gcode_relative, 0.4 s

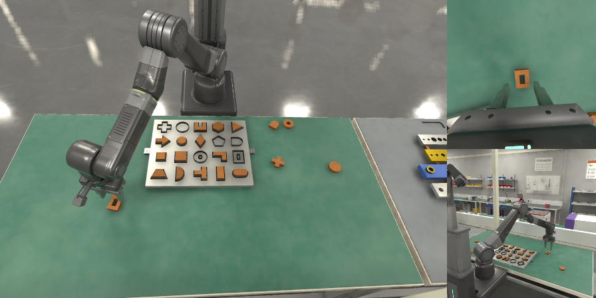R 611 -326 61, -1 0 -100, -23 -97 0, 51. Base. Camera 1004 -47 853, -59 9 -80, 6 100 7

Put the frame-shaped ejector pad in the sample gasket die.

G91 G1 X-0.4 Y0.5 Z-18.8 A-0.2 B-0.4 C-0.5 S50.8
